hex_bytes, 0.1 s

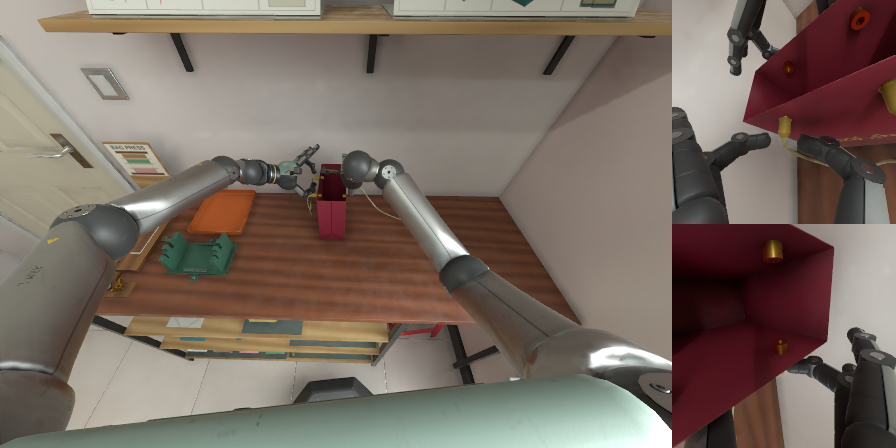R 52 494 632, -1 71 71, 2 -71 71, 5, tips 0 -14 128, 23 78 145, 0 9 131, -23 78 145. L -72 497 638, 79 44 44, -2 72 -69, 27, tips 0 23 129, 23 -103 129, 0 -21 131, -23 -103 129. Base. Camera 667, 0 76 65, 100 0 0

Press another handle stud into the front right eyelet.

800800800800800800FFF80079A84D8008008008008A688D8008008007D38017C6800800800C8B800800800800800800800800800800800800800800800
